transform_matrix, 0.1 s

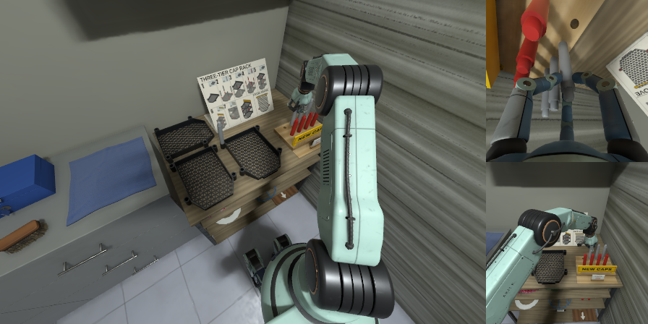R 606 -368 140, 28 -22 -94, 96 15 25, 19, tips 0 -17 147, 15 9 147, -15 9 146. Base. Camera 41 182 691, 53 -22 -82, -39 -92 0
matrix: -0.087 0.957 0.277 0.606 0.965 0.150 -0.215 -0.368 -0.248 0.249 -0.936 0.140; gripper: 0.019; thumb: 0.000 -0.017 0.147; index: 0.015 0.009 0.147; middle: -0.015 0.009 0.146
base: 0.000 0.000 0.000

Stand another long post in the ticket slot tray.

matrix: -0.086 0.956 0.279 0.606 0.965 0.150 -0.216 -0.368 -0.248 0.250 -0.936 0.153; gripper: 0.004; thumb: 0.000 -0.008 0.143; index: 0.004 0.001 0.141; middle: -0.005 0.003 0.141
